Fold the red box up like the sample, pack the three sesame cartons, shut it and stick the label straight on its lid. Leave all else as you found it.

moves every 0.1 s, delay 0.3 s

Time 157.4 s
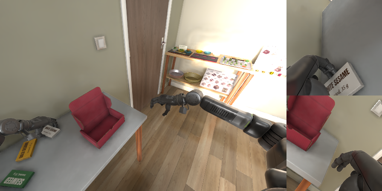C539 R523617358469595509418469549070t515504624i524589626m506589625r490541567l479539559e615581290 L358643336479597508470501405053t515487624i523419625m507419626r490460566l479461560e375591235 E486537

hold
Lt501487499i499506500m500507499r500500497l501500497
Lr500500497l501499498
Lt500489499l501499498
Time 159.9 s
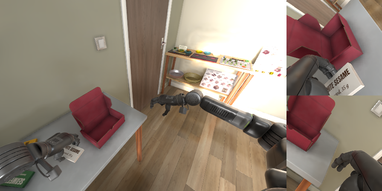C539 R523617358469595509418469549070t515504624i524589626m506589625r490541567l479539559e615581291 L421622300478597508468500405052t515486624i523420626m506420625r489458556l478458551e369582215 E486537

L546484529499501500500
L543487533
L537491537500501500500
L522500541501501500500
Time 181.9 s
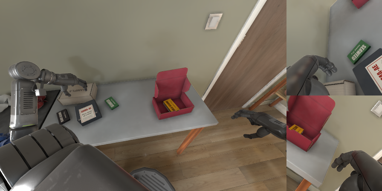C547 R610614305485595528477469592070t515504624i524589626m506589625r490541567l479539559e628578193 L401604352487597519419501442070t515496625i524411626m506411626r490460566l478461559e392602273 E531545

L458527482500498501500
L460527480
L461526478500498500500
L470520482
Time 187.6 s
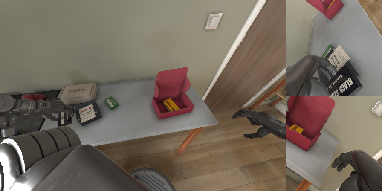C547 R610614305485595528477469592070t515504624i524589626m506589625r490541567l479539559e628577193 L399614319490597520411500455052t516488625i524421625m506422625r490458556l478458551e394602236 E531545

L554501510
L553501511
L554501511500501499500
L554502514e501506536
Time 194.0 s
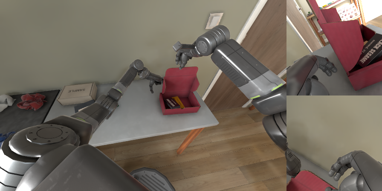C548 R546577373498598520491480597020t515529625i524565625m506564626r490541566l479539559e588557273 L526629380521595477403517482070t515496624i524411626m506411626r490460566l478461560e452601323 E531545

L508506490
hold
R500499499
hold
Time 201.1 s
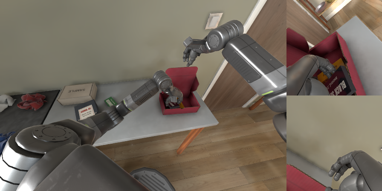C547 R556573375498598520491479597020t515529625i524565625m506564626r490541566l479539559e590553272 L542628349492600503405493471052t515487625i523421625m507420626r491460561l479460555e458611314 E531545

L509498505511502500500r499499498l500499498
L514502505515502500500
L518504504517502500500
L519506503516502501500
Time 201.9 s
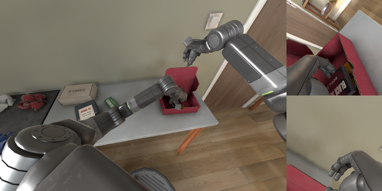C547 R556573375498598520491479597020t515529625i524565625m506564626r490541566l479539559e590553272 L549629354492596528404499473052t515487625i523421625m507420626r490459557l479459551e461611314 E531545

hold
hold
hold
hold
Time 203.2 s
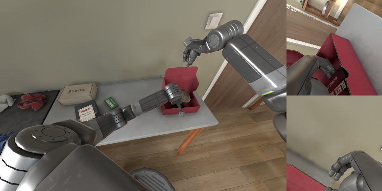C547 R556573375498598520491479597020t515529625i524565625m506564626r490541566l479539559e590553272 L553633355490592539403500475052t515487625i523421625m507420626r490457556l478458551e463612312 E531545

Lt501500500i500501500m500501500
Lt500501500i500499500m500499500
Lt500501500i500498500m500498500
Lt500502500i500497500m500498500
Lt500503500i500497500m500497500
Lt500507500i500492500m500492500r500500503l500501503
Lr500501504
Lt500504500r500502507l501502506
Ll500501503
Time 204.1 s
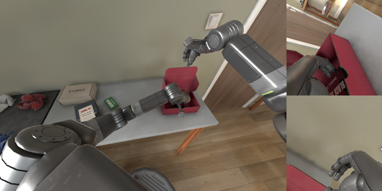C547 R556573375498598520491479597020t515529625i524565625m506564626r490541566l479539559e590553272 L553634355490592539403500475058t515490625i524418626m507418626r490457556l478458551e464612312 E531545

Lr500500504
Lr500500502l500500502
Lr500500502
hold
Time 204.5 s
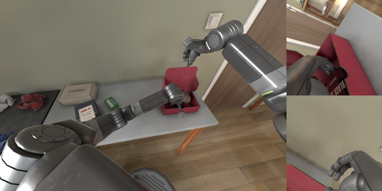C547 R556573375498598520491479597020t515529625i524565625m506564626r490541566l479539559e590553272 L553634355490592539403500475070t515496625i524411626m507410626r490459562l479460556e464612312 E531545

R493498497 L500489499r500500502l500500502
R479496494 L500471499
R472501493 L492460497499500499500
R477513496 L479464493496500497500r500501500l501500501
R488524500e497511501 L466475487494501497500
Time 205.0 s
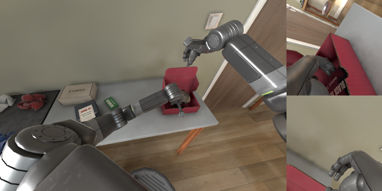C547 R555573374498598520492479598020t515529625i524565625m506564626r490541566l479539559e590553272 L553633355490592539403500475071t515496625i524411626m507410626r490459565l478460558e464612313 E531545

R495527501 L457483482493501497500
R499521500 L453487478493501497500
R501510498 L451488476493501496500
L450493480493502496500
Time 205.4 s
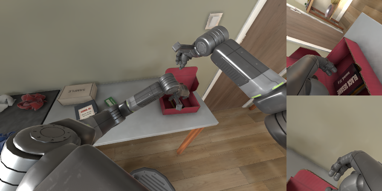C547 R546577373498598520491479597020t515529625i524565625m506564626r490541566l479539559e588556274 L546619352493594535403502476071t515496625i524411626m507410626r490460566l479461560e459610316 E531545

R501499498 L447501490493502497500e447502483
R500499499 L452508506490502497500
L463510521487503495500
L474509536485505494500
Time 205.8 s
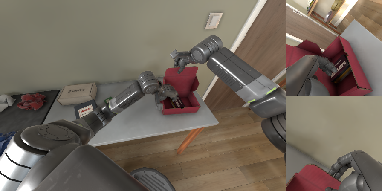C547 R546583373498598520491479597020t515529625i524565625m506564626r490541566l479539559e588559273 L527615343500597526403506478071t515496625i524411626m507410626r490460566l479461560e441611312 E531545

L482507548484505494500
L488505553484505494500
L493507552485504493500
L504512547486503494500
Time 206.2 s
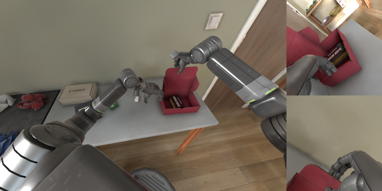C547 R546583374498598521491479597020t515529625i524565625m506564626r490541566l479539559e589559273 L512618348506599512402508480071t515496625i524411626m507410626r490460566l479461560e426610309 E531545

L521518539489500495500
L537519528492499497500
L547518518494498498500
L552513510
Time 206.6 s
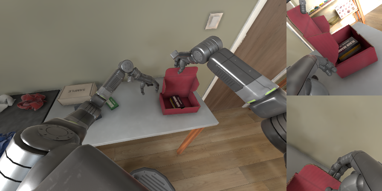C547 R546583373498598520491479597020t515529625i524565625m506564626r490541566l479539559e589559273 L508622371517598486402515485071t515496625i524411626m507410626r490460566l479461560e434604317 E531545

L555508503499499500500
L547507496
L531509490
L514508489
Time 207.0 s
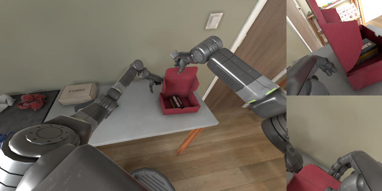C548 R546583373498598520491479598020t515529625i524565625m506564626r490541566l479539559e589559273 L525629380521595477403517482071t515496625i524411626m507410626r490460566l479461560e453600324 E531545

L505503493
L501500497
hold
hold
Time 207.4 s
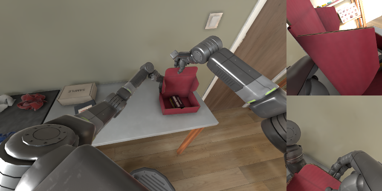C547 R546583373498598520491479597020t515529625i524565625m506564626r490541566l479539559e588559273 L539633378521595476403517482071t515496625i524411626m507410626r490460566l479461560e462600324 E531545

Rt500503500i500499501m500497500
Rt500505500i500497501m500495500 L500499498
Ri500496500m500494500
Rt500505500i500493500m500494500
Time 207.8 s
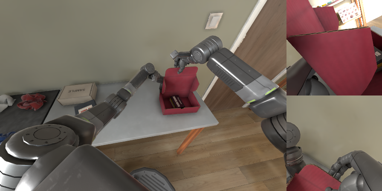C547 R546583373498598520491479597020t515529625i524565625m506564626r490541566l479539559e588559273 L539633377521595477403517482071t515496625i524411626m507410626r490460566l479461560e463600323 E531545

Rt499505500i500494500m500494500
Rt499505500i500494500m500494500
Rt500505500i500493500m500494500
Rt500505500i500494500m500498500
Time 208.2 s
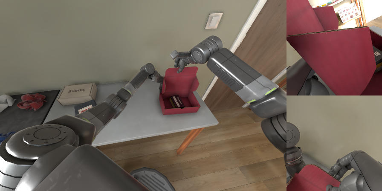C547 R546583373498598520491479597008t516535625i524559626m506557626r490541566l479539559e588559273 L539633377521595477403517482071t515496625i524411626m507410626r490460566l479461560e462600323 E531545

Rt501505498i499497499m500497498
Rt501513495i498496497m500494496r500500498l500500498
Rt502519491i497492495m499490494r500500497
Rt502520492l501500497
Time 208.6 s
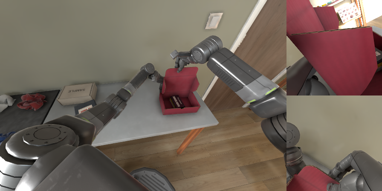C547 R546583373498598521491479597000t515538625i524553627m506554627r490541566l479539559e588559273 L539633377521595477403517482071t515496625i524411626m507410626r490460566l479461560e462600323 E531545

Ri498491496m499489494r500500497
Rr500500497l501501497
hold
Ri499491497r500500497l500500498
R501498498502500500500l500500498
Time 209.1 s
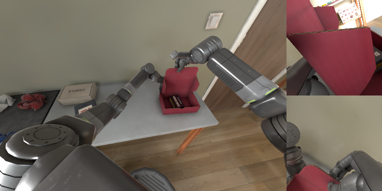C548 R546583373498598520491480598000t515540624i523553625m506553625r490540563l479539557e588559273 L539633377521595477403517482071t515496625i524411626m507410626r490460566l479461560e462600323 E531545

R501499493508500500500r500500497l500500498
R502500488514500501500
R502502486518500502500
R502502486519500502500r499501499l500501499
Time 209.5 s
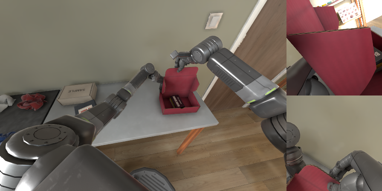C548 R546583373498598521491479597000t515540624i524553625m507553625r491540559l479540554e589559273 L539633377521595477403517482071t515496625i524411626m507410626r490460566l479461560e462600323 E531545

R500503487519500502500
R500504489519500502500
R500506490519500501500r500501499l500501499
R501508490519500501500
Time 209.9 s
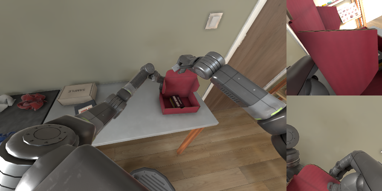C547 R547584370496590543492457590000t515540624i524553625m507553625r490541558l479540552e598568266 L539633377521595477403517482071t515496625i524411626m507410626r490460566l479461560e462600323 E531545

R501511491519500502500e497542479
R501514493519500502500r500502499
R501518494518500502500
R500522496518500501500
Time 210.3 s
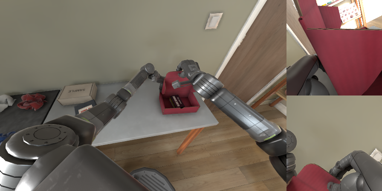C547 R547585367495575565493434575000t515541624i524554626m507554626r490542557l478541551e601583258 L539633377521595477403517482071t515496625i524411626m507410626r490460566l479461560e462600324 E531545

R500529497518500501500
R500535497516501501500
R500531497510501501500 Lt501497500i500501500m500502499
Rt502517493m499488495 Lt501492500i500504500m500504499r500499498l500500498
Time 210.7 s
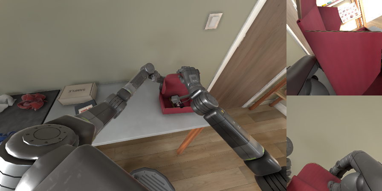C547 R547587365492554584495416554000t515543623i525556626m507555626r490543556l478542551e596601249 L539633378521595477403517482071t514496625i524411626m507410626r490460566l479461560e463600324 E531545

Lt501487500i500507500m500507499r500500497
Lt501502500i500499500m500499500r500500501l500501500
Rt502520491i497491496 Lt500507500r500500502l500500501
Lt500508500
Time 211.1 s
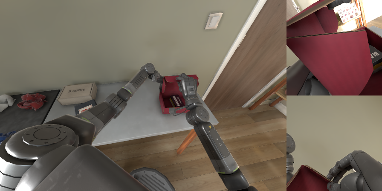C547 R547594363492539592496408539000t515540624i524554626m507555626r490543556l478542551e579619239 L540633378521595477403517482067t514494625i523412625m507412625r490460566l479461559e463600324 E531545

Lt500505499l500500501
Rt501514495i499494498m498492497 Lt501503499
Rt500504499i500498500m499498499
Rt500499500i500501500m500501500
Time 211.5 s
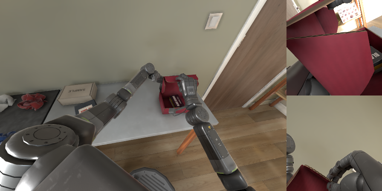C547 R547594363492539592497408539000t516540624i524554626m508555626r490543556l478542551e579619239 L540633378521595477403517482068t514495625i523411626m507412625r490460566l479461559e463600324 E531545

Rt501499500i500501500m501501500
Rt500498500i500501499m501502500
R501503501t500497500i500501500m500502500
Rt500493500i500504499m500506499r500499502l500499501
